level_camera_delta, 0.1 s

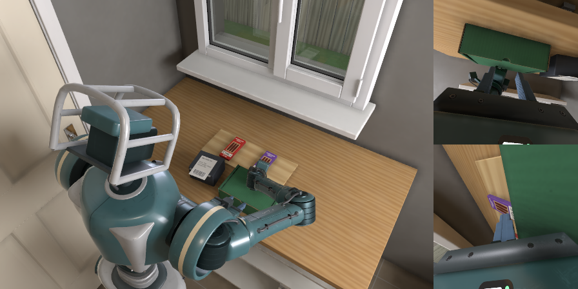R 134 1170 957, 20 64 74, -38 75 -54, 0. L 22 1132 773, 48 53 70, -82 -1 57, 45. Base. Camera 2021, -3 72 69, 100 5 0

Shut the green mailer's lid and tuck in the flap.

R500504501502500500500 L500500500501500500500 B500500500
